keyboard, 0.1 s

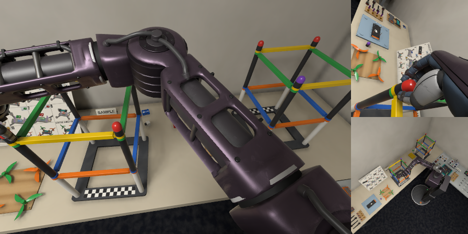R -385 314 237, -4 99 11, -92 -8 38, 14, tips 13 24 104, 20 50 105, 4 50 104, -9 36 47, -18 35 43. Base. Head -23 47. Camera 1481, 0 73 68, 100 0 0

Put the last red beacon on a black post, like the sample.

> r1 x13 thumb -1 -8 3 index 1 3 2 middle 0 5 3
